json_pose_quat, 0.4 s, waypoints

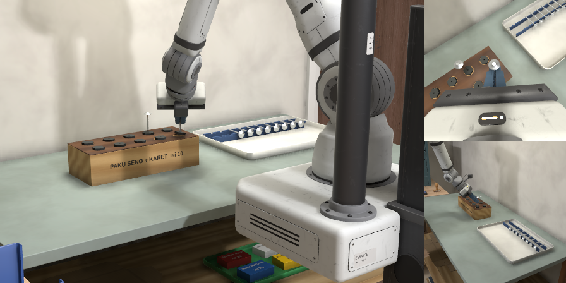R 584 37 117, 60 -37 -71, -53 -85 -1, 2. Base. Camera -813 948 506, 78 -56 -26, -58 -81 0
{"arm": {"position": [0.584, 0.037, 0.117], "rotation": [0.102, 0.888, -0.255, 0.370], "gripper": 0.002}, "base": [0.000, 0.000, 0.000]}

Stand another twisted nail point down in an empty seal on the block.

{"arm": {"position": [0.585, 0.042, 0.116], "rotation": [0.104, 0.887, -0.255, 0.370], "gripper": 0.000}}
